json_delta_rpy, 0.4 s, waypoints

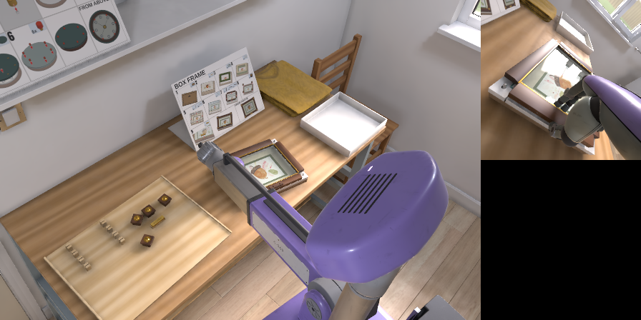R 715 -170 60, 2 0 -100, -13 -99 0, 26, tips 15 26 122, 24 66 123, 6 67 122, -8 29 65, -16 31 56. Base. Camera -173 553 1390, 52 -44 -73, -60 -80 6

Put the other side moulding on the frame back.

{"arm": {"position": {"x": 0.0, "y": 0.0, "z": -9.1}, "grip": 0.11, "thumb": {"thumb_x": 1.9, "thumb_y": 13.0, "thumb_z": -3.8}, "index": {"index_x": -1.1, "index_y": -8.4, "index_z": -1.8}, "middle": {"middle_x": -0.7, "middle_y": -4.3, "middle_z": -1.1}, "ring": {"ring_x": -0.2, "ring_y": 0.1, "ring_z": -2.2}, "little": {"little_x": 0.7, "little_y": 0.1, "little_z": 1.1}}}
